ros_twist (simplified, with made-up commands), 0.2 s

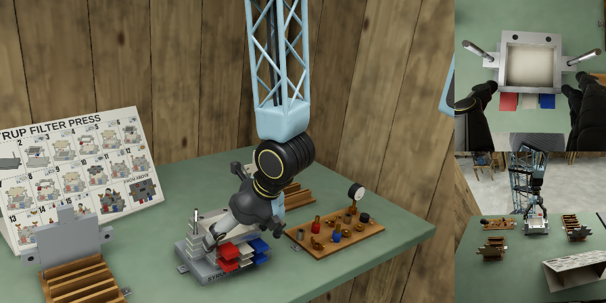R 506 371 952, 41 16 -90, 39 -92 2, 128, tips 0 -77 176, 30 96 176, 0 74 178, -30 96 176. Base. Camera -208 553 1481, 90 -18 -40, -17 -98 6

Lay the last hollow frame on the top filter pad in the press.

twist: {linear: {x: -0.001, y: -0.002, z: 0.157}, angular: {x: 0.00, y: 0.00, z: 0.00}}
gripper: {position: 0.099}
thumb: {thumb_x: 0.000, thumb_y: 0.079, thumb_z: 0.016}
index: {index_x: 0.000, index_y: 0.094, index_z: -0.057}
middle: {middle_x: 0.000, middle_y: -0.152, middle_z: 0.006}
ring: {ring_x: 0.000, ring_y: 0.094, ring_z: -0.057}
cmd_vel: {linear: {x: 0.000, y: 0.000}, angular: {z: 0.00}}
